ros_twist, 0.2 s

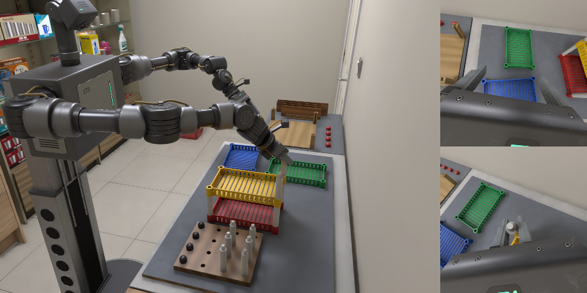R 786 63 218, 57 41 -71, 59 -81 0, 18. L 613 399 237, 68 -18 -71, -26 -97 0, 110. Base. Camera 788 -986 781, -20 87 -45, 98 22 -1

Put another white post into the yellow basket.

right_twist: {linear: {x: 0.006, y: -0.002, z: -0.069}, angular: {x: -0.04, y: 0.02, z: 0.00}}
right_gripper: {position: 0.000}
left_twist: {linear: {x: 0.000, y: 0.000, z: 0.000}, angular: {x: 0.00, y: 0.00, z: 0.00}}
left_gripper: {position: 0.110}
cmd_vel: {linear: {x: 0.000, y: 0.000}, angular: {z: 0.00}}
